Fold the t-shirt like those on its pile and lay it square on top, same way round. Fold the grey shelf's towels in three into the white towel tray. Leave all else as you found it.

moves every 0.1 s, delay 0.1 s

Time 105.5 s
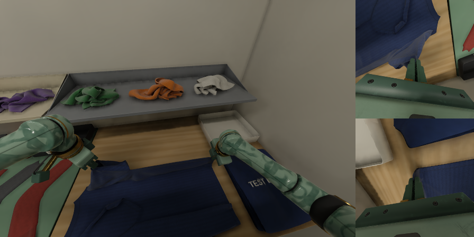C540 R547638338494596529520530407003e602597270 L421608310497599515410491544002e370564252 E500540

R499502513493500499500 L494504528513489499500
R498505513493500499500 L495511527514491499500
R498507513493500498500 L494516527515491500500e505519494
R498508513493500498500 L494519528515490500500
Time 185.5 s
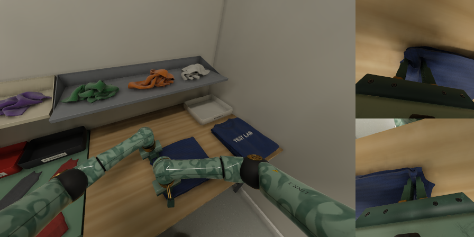C540 R491658304501600501412502452009e560588294 L468660345508600504588491547029e422594285 E500540

L498503499499500501490
L498503500499500501490
L498503499500500501490
L498504499500500501493
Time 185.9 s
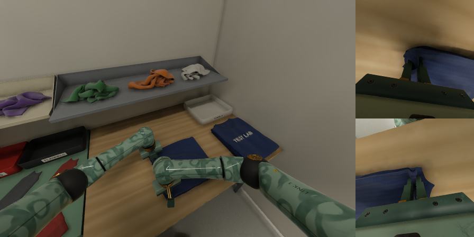C540 R491658304501600501412502452009e560588294 L468659345508600504588491547013e422594286 E500540

L498504500499500501494
L498503500499500501495
L498504500499500501495
hold
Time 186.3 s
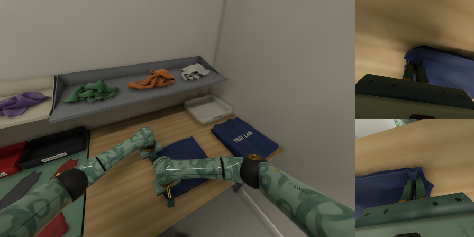C540 R491658304501600501412502452009e560588294 L468659345507600504588492547008e422594286 E500540

hold
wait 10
R504498501501500497500 L501497501501500498500
R507492503502500494500 L504490503502500496500
R509484504504500492500 L509482505503500494500
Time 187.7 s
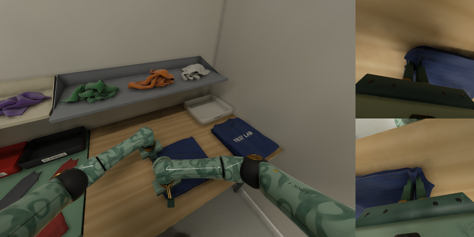C540 R492658304503600502412503452009e560587295 L468659345508600504588491547008e421594285 E500540

R511478505505500491500 L513476506504500492500
R514477506504500491500 L514475507504500492500
R514477507503500493500 L515476508504500492500
R515478508503500494500 L516477508504500493500
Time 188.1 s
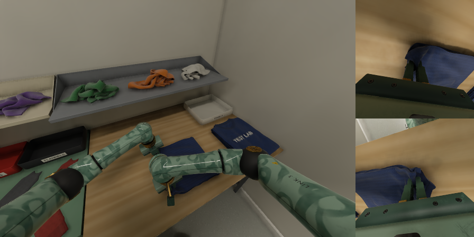C540 R495651306513599508413515453009e559581298 L472651347517598509587481546008e419592285 E500540

R517479509503501494500 L517478508504500493500
R518479509503501494500 L518478509504500493500e506499503
R518480509502500495500 L518479510503500494500
R520480510502500495500 L519480510503500494500
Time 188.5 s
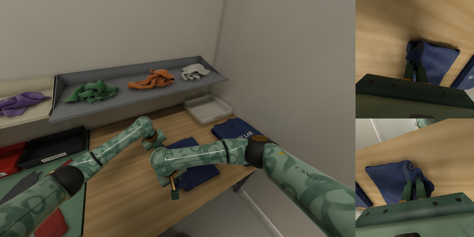C540 R503640310522597513415526455008e562573302 L480641352528595515584468545008e420591287 E500540

R520481511502500495500 L520481510504500493500
R517486509502500495500e508489504 L516485508503500494500
R512491505 L511489505502500496500
R506495502501500498500 L506494502
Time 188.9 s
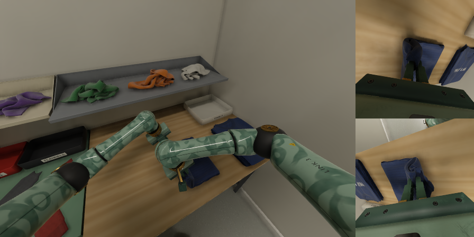C540 R511633314529595516417533455008e566567305 L488633356536591519581459543008e424590289 E500540

R502498501
L500500500
hold
hold
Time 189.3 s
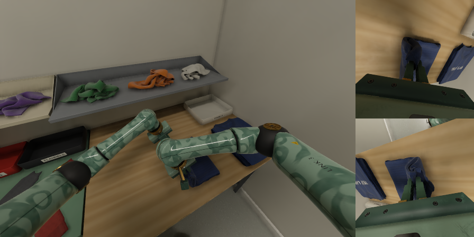C540 R513632315530594516417534455008e567565305 L489631357537591520580458543008e424590290 E500540

hold
hold
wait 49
R507493503500500499500 L507493503
R514486507501500498500 L514486507501500499500
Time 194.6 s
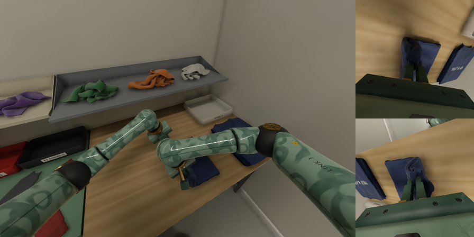C540 R513631315530594516417534455008e567565305 L489631357537591520580458543008e424590290 E500540

R520479510502500497500 L521479510
R524475511502500496500 L524474512501499498500
R525472511502500495500 L526471513
R524471511502500495500 L525471513501500498500
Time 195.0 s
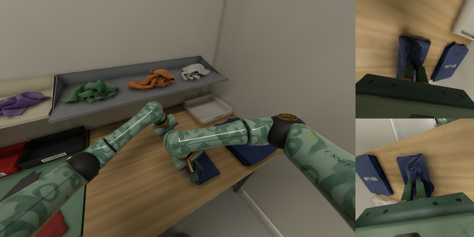C540 R522622320534592519419539456008e573558307 L499622362539590521579456543008e431585294 E500540

R523470511502501495500e515477500 L523470512
R522469511501501496500e515477499 L522469511502500498500
R521469511501500496500 L522468510
R520468510501500496500 L521467510502500498500
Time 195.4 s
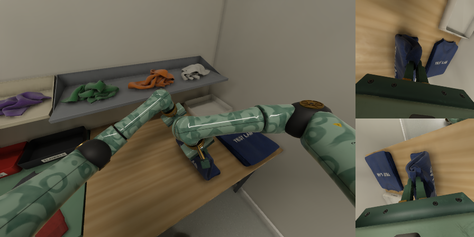C540 R530611324539590521421544458008e580548307 L507611367541589522578454542008e440577300 E500540

R519464510501500497500 L521464511
R518462509501500498500 L521462511
R518460509e515474493 L521459510501500499500
R518460509501500498500e515476492 L520460509501500498500
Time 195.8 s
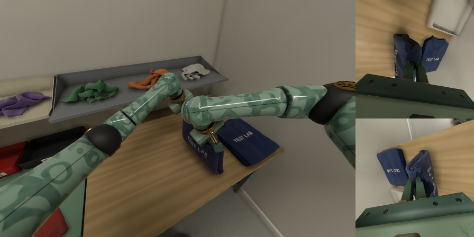C540 R540594329542588523423548458008e586535305 L518594372542588523577452542007e450566304 E500540

R517464508 L517463508
R515468507500500498500 L512467506501499499500
R513475507499498498500 L507474503500496498500
R511481506498494497500 L502481500498494497500
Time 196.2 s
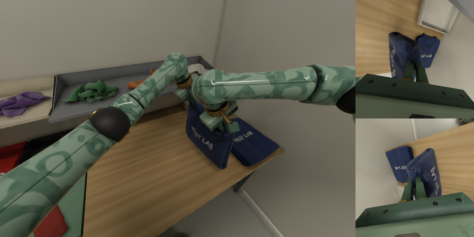C540 R546579333543587523424549458008e592526302 L524579375543587524576451542007e459552306 E500540

R511484506497491497500 L497484498496491497500
R510486506495489497500 L494486495495489497500
R510487506495488497500e508496495 L492487492495488498500
R509488506495488497500e508496495 L491488490495488498500
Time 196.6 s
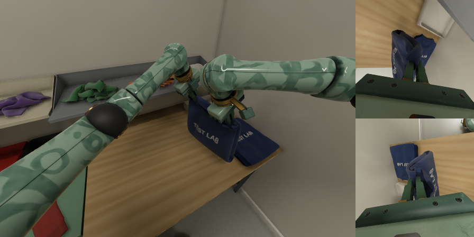C540 R550574335543587524431549447008e595523299 L523573374544586525568450553007e458550306 E500540

R508489506495488497500e508496495 L490489489495488497500
R508490506495488497500e507495495 L489491488494488497500
R507491506495488497500e506497496 L489492487494488497500
R506493506495488497500 L489493487494488497500
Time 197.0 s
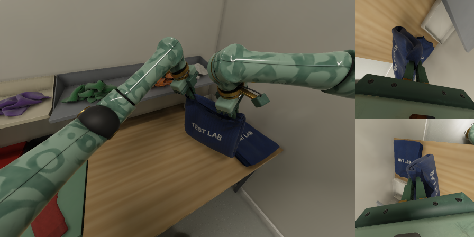C540 R554569338542587526444547432008e598521297 L519569370542587526556452568007e452552307 E500540

R505495505495488497500e505502498 L490495487494488498500
R505496504495488497500e505499497 L491496487495489498500
R503497502497493498500e502497498 L494497492497493498500
hold
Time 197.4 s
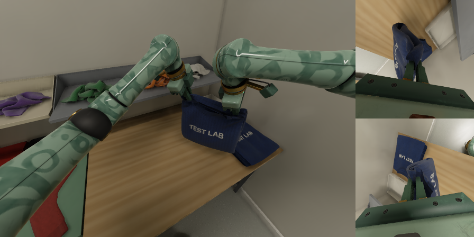C540 R557567341541587527461543419008e600522297 L515567364541587527539456581007e446554307 E500540

hold
R500500500
R500500499500499500500 L500499499
hold
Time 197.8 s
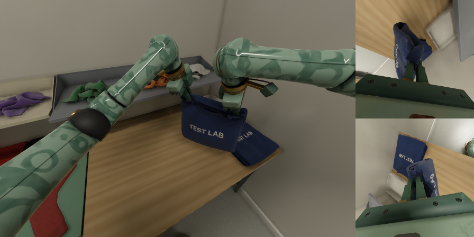C540 R557567341541587527461543419008e600521296 L514567364541587527539457581007e445554307 E500540

R500499499
R501499500499499499500 L499499498499498500500
R502499502497494498500 L497499493497494499500
R502499504496490497500 L494499489496490498500
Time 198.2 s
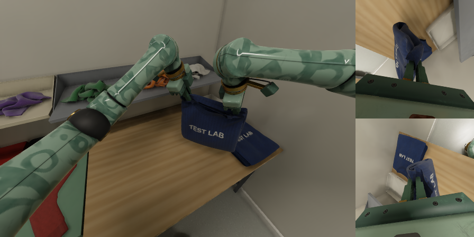C540 R557567341541587527463543417008e600522296 L514567364541587527537458583007e445554307 E500540

R502499505495488497500 L493499485495488497500
R502499505495488497500 L493499484495488497500
R502500505495488497500 L494500483495488497500
R502500505495488497500 L494500482495488497500
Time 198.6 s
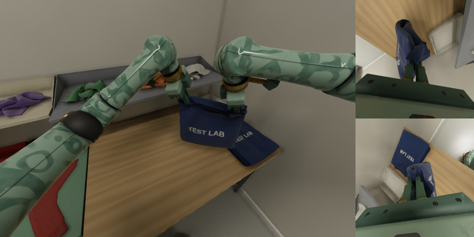C540 R558567344540588527480537409008e601524297 L512567358540587528520462590007e439555307 E500540

R501499505496487497500e500502500 L495499481494488497500
R501499505496487497500e500501500 L496499480494488497500
R501500505495488497500 L497499480495487497500
R501500504495488497500 L499499480495487497500
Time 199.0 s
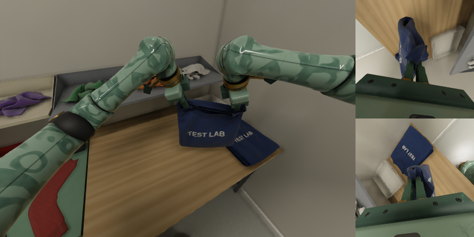C540 R558566346538588529499531405008e601526297 L510567349539588529501468595007e434556307 E500540

R501499504496488496500 L501499481495488497500e496497500
R502499503496488496500 L503499482495488497500e499497500
R502500501495488497500e503503499 L506500483495488497500
R502500501496488497500 L507499483495488497500
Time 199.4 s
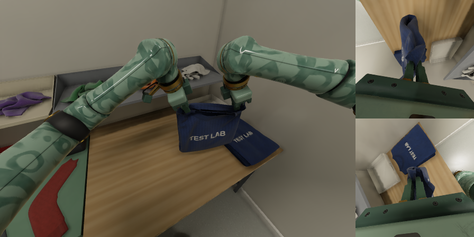C540 R559567348537588529517524405008e601529298 L511567342537588530482475595007e431555306 E500540

R502499501496487496500 L508499483495488496500
R502499501496487496500 L509499482496488496500
R502500500496488496500 L509499481496488496500
R502500500496488496500e502501499 L510499481496488496500
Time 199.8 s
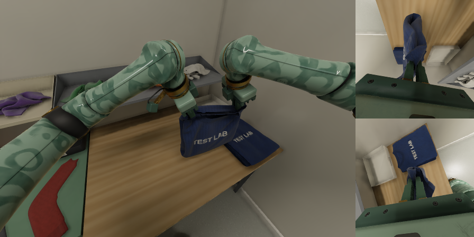C540 R560567349536588530536517408008e602530297 L515567335536588531464482592007e432552307 E500540

R502499500496488496500 L511500480495488497500
R501499500496488497500e503499498 L511499479495488497500
R501500500496488497500 L512499479496488496500
R502499501496487496500 L513499479496488496500
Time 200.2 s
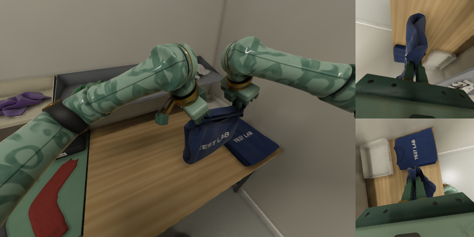C540 R560567349535588531553509415008e603531297 L519567326535588532447490585007e434548308 E500540

R502499500496487496500 L513499478496487496500
R501499500497489497500 L512499479496488497500e513490501
R501499500498492497500 L510499483497491497500
R500499500498494498500 L507499489498494498500
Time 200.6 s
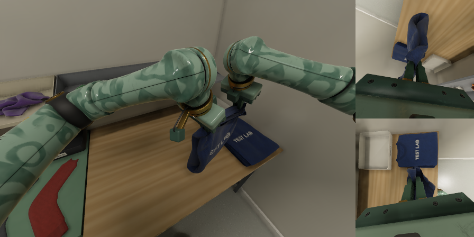C540 R561567349534588533567502426008e604533297 L525567318534588533433498574007e438543308 E500540

L502500495
hold
hold
hold
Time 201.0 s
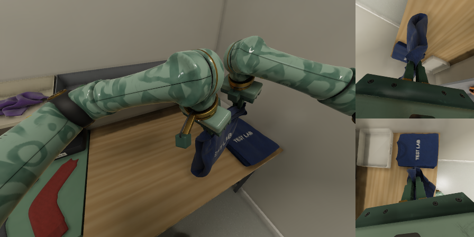C540 R561567349533588532570500428008e604533297 L526567316533588533430499572007e440542308 E500540

L500499499
hold
hold
hold
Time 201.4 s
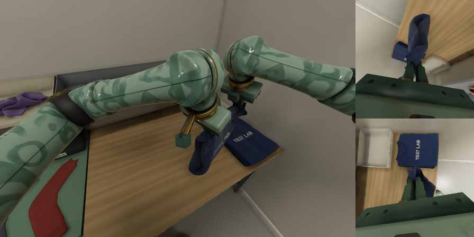C540 R561567349533588532570500428008e604533297 L526567316534588533430499572007e440542308 E500540

hold
hold
hold
hold
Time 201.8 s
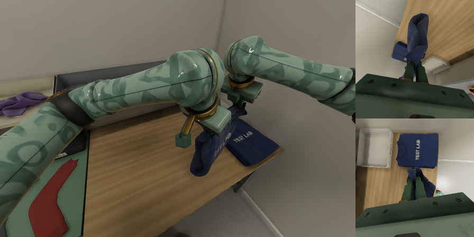C540 R561567349533588532570500428008e604533297 L526567316534588533430499572007e440542308 E500540

hold
hold
hold
hold
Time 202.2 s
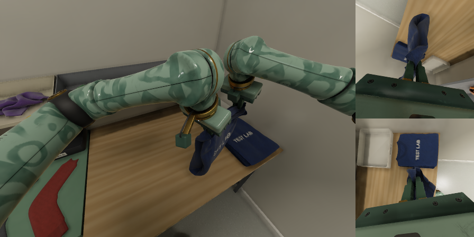C540 R561567349533588532570500428008e604533297 L526567316534588533430499572007e440542308 E500540

hold
hold
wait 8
B502498498
B505494494
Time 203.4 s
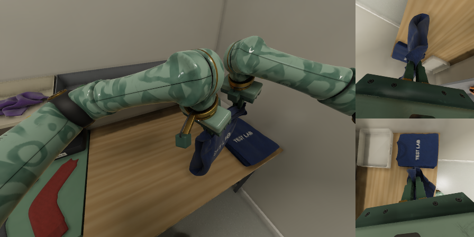C540 R561567349533588532569500428008e604533297 L526567316534588533430499572007e440542308 E500540

B509489490
B513484486
B516481483
B518478479
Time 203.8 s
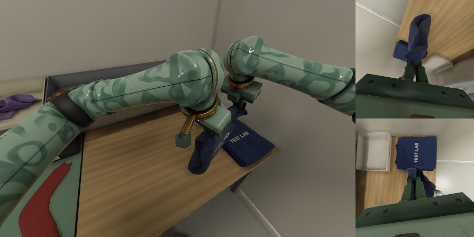C540 R561567349534588533569500428008e604533297 L526567316534588533430499572007e441542308 E500540

B520474477
B523471474
B524470473
B525470472
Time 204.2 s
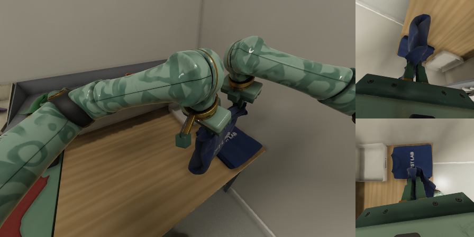C540 R561567349534588533570500428008e604533297 L526567316534588533430499572007e441542309 E500540

B525469472
B524469472
B524470473
B523472474
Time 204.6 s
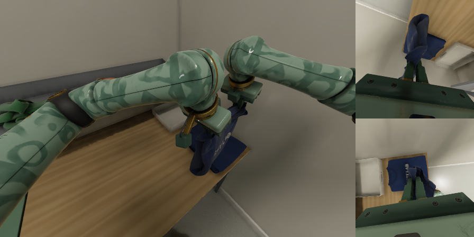C540 R561567349534588532570500428008e604533297 L526567316534588533430500572007e441542308 E500540

B521474477
B518477480
B515481483
B512486486
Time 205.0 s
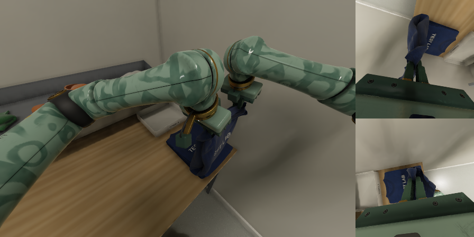C540 R561567349533589532570500428008e605533297 L526567316533588533430499572007e442542309 E500540

B509490490
B505494494
hold
hold
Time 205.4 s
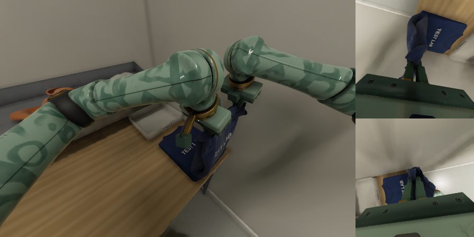C540 R561567349533589532570500428008e604533296 L526567316533588533430499572007e440542308 E500540

hold
hold
L500499500
hold
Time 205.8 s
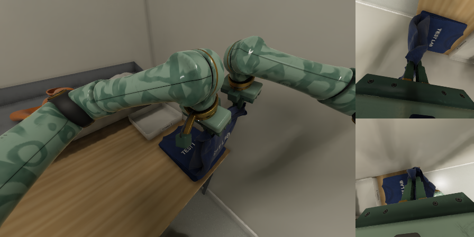C540 R561567349533588533570500428008e604533297 L526567316534588533430499572007e441542308 E500540

hold
hold
hold
hold
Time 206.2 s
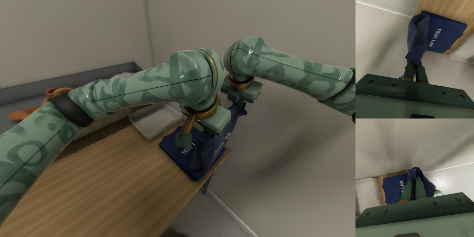C540 R561567349533588533570500428008e604533297 L526567316534588533430499572007e440542308 E500540

hold
hold
hold
hold
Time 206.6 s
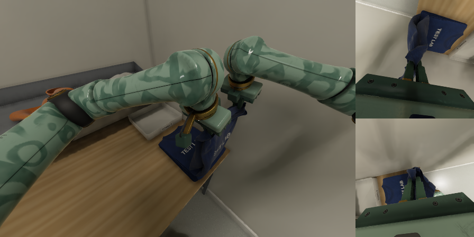C540 R561567349533588533570500428008e604533297 L526567316533588533430499572007e440542308 E500540

hold
hold
R507501505 L507501505
R514503511 L514502511
R517507515500499500500 L518506513
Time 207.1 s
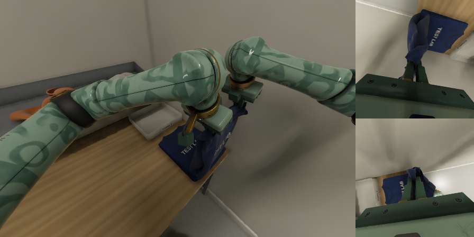C540 R563567351534588532570500428008e605534297 L528567318534588533430499572007e442542308 E500540

R515511514 L516511512500499499500
R508517509 L508517508
R501521504501500499500 L500521504
R496523503 L496523503500500500500
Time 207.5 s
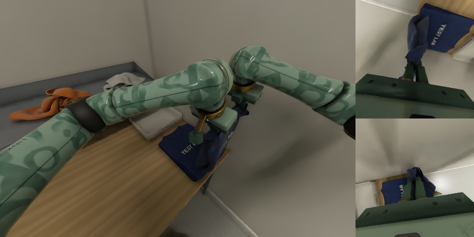C540 R567573356533589533570500429008e605541296 L533573322533588533430500571007e446546308 E500540

R493522505501499500500 L494523505e494521498
R491521509502499501500 L491521508501500501500e492521497
R488520512 L487519511
R486518514501500501500 L485518514501499501500
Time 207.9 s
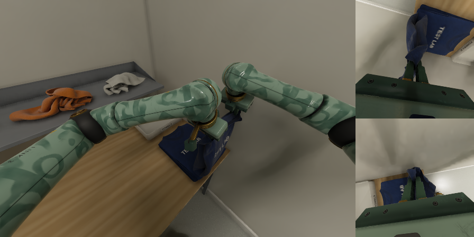C540 R564583359532588534571502429008e603549297 L530583325532588534430498571007e444555307 E500540

R484518515501500501500 L484518515501499501500
R484518515502499501500e482518507 L484518516
R484518515 L484517515501500501500
R485518514502500501500 L485517514502500501500
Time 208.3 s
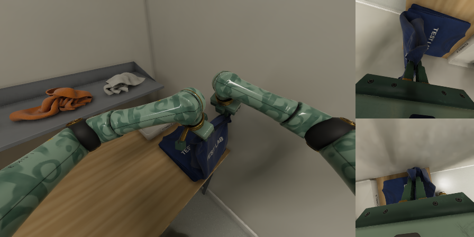C540 R558590365531588535571503430008e596555300 L524590331531588535429497570007e438561306 E500540

R487517513503500501500 L486518513502499501500
R487518513 L486518513502499501500
R487518513502499500500 L486518513502500500500
R486518513503499500500 L486518513502500500500
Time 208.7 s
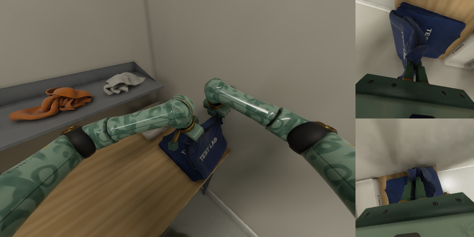C540 R551599372530588537571506430008e589560302 L517599338529588538429494570007e433567304 E500540

R486519513 L486519514502499501500
R487518513502499501500 L487518513502499501500
R488518513503499501500 L487518513502500501500
R487519513 L486518513502500500500
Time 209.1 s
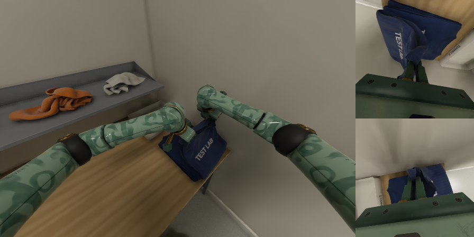C540 R546607378529587540572508431008e581564304 L511607344528587540428491569007e429572301 E500540

R486519513503500501500 L486518513502499500500
R486518513 L486518513502499501500
R488517513502499500500 L488518512502500501500
R490513510502499500500 L490514510502500500500
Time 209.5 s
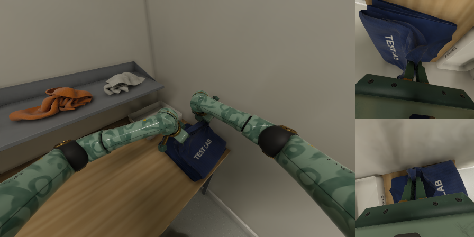C540 R540616384528586542572511431008e572566304 L506615350527586542428489569007e425576298 E500540

R493509507 L492509506
R497504503 L496504502501499500500
L499501500
R501499499501500500500
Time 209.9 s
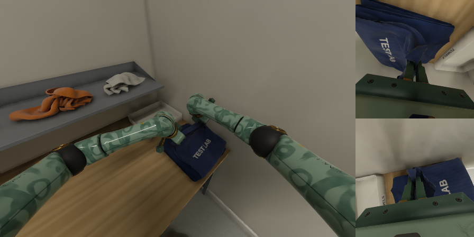C540 R537619386527586544572512432008e566567305 L503619352527586544428488568007e424578297 E500540

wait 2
R500500500
hold
L500498499
hold
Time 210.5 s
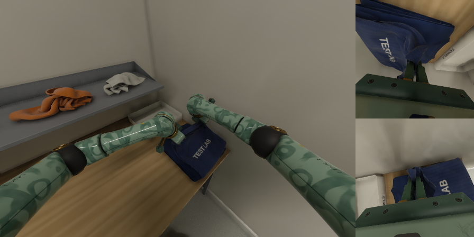C540 R537619386527586544572512432008e567567305 L503619352527586544428488568007e424578297 E500540

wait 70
R501499499 L501499499
R504499498 L503499498500501500500 B501500502
R508500496500501500500 L506499497 B502501506
R511500495500502501500 L509499496500502500500 B503501509
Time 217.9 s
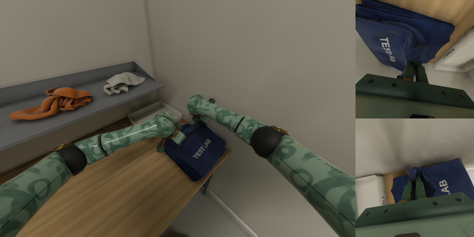C540 R538619386527585544572512432008e568567305 L504619352527586544428488568007e424578297 E500540

R514500493500503500500 L511499495500503500500 B504501512
R518499491500503500500 L514499494500503500500 B505501514
R521499489501503500500 L517500493500503500500 B506502517
R524500488501504500500 L519500492501504500500 B506502519
